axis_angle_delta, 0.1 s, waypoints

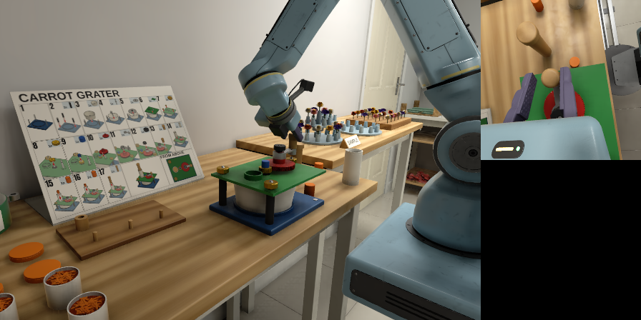R 412 14 165, -1 -73 -68, -100 1 1, 35. Camera -3 691 328, 64 -72 -28, -75 -67 2

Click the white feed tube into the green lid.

position: -0.3 2.4 2.6; rotation: -0.23 0.00 0.97 0.3
